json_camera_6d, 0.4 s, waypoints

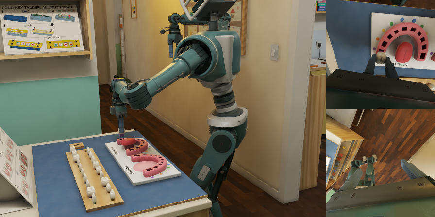R 70 -324 2018, 2 97 26, 36 -25 90, 110. L -196 97 1578, 2 97 26, 24 25 -94, 25. Base. Camera 1371, -2 -97 -26
{"right": {"position": [0.070, -0.324, 2.018], "rotation": [-0.935, -0.072, 0.349, 0.355, -0.247, 0.901], "gripper": 0.110}, "left": {"position": [-0.196, 0.097, 1.578], "rotation": [0.970, -0.081, 0.230, 0.243, 0.249, -0.937], "gripper": 0.025}, "base": [0.000, 0.000, 0.000]}

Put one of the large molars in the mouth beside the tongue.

{"right": {"position": [0.070, -0.324, 2.018], "rotation": [-0.935, -0.072, 0.349, 0.355, -0.247, 0.901], "gripper": 0.110}, "left": {"position": [-0.197, 0.108, 1.580], "rotation": [0.968, -0.085, 0.238, 0.252, 0.256, -0.933], "gripper": 0.021}, "base": [0.000, 0.000, 0.000]}
